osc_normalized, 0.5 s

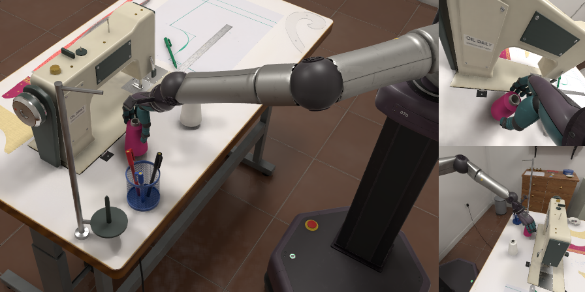R 357 -618 82, 15 -7 -99, -43 -90 0, 65, tips 15 6 124, 21 86 125, 4 87 125, -12 87 122, -27 89 109. Camera 1183 33 1129, -62 -31 -72, -52 85 8

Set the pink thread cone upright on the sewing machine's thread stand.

[0.000, 0.000, 0.000, 0.000, 0.000, 0.000, 0.23, 0.000, 0.096, 0.000, 0.000, -0.096, 0.000, 0.000, -0.097, 0.000, 0.000, -0.086, 0.001, 0.000, -0.066, -0.001]
